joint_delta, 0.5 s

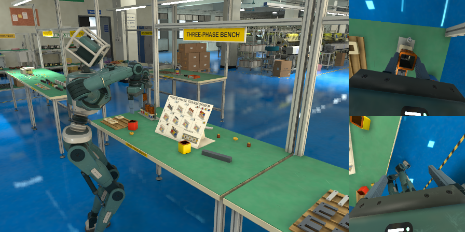R joints 49 115 -25 124 -61 101 -123, 247 -419 1124, 0 1 -100, -57 -82 -1, 110. L joints 107 58 -114 73 -92 90 -66, 509 494 981, -5 25 -97, 98 21 0, 41. Torso joints 394. Base. Camera -32 -1750 1506, 33 89 -30, 94 -35 0

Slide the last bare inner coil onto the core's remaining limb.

R501500499500500500499500 L429495494495488428518494 B500500500
